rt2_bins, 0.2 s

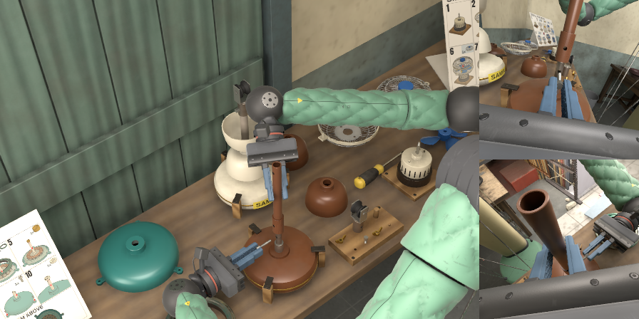R 500 400 276, -77 28 -58, 34 94 0, 20. L 493 468 126, 18 -98 0, -98 -18 0, 9. Camera -432 891 1440, 65 -28 -70, -45 -89 -6

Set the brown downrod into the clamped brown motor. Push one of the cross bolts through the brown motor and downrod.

0 128 128 124 128 128 128 255 128 128 128 128 128 128 255
